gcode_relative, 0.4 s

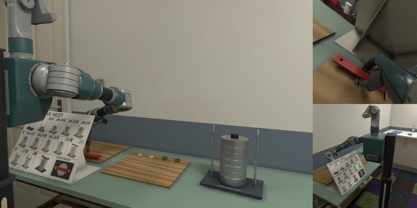R 432 4 24, -2 -7 -100, -99 15 1, 27, tips 15 28 125, 24 72 125, 6 67 125, -10 40 66, -21 39 60. Base. Camera -577 -657 416, 96 25 -10, 25 -97 2

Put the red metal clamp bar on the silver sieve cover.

G91 G1 X0.0 Y0.0 Z0.0 A0.0 B0.0 C0.0 S5.0
M100 (thumb) 3.4 30.5 -13.3
M100 (index) -1.9 -17.4 -4.3
M100 (middle) -0.9 -12.6 -6.3
M100 (ring) 0.8 -0.1 -3.0
M100 (little) 0.2 -0.7 -2.3
